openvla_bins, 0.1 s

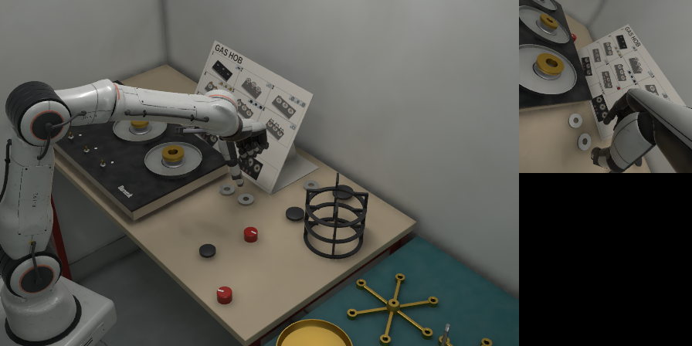R -45 -8 1787, 18 81 56, 18 -59 79, 36, tips 22 26 177, 22 106 178, 9 62 106, -14 57 93, -30 55 85. Base. Camera 1187, 0 -79 -61

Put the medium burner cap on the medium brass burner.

147 137 123 128 129 127 67 128 128 128 128 128 128 128 128 128 128 128 128 128 128 128 128 128 128
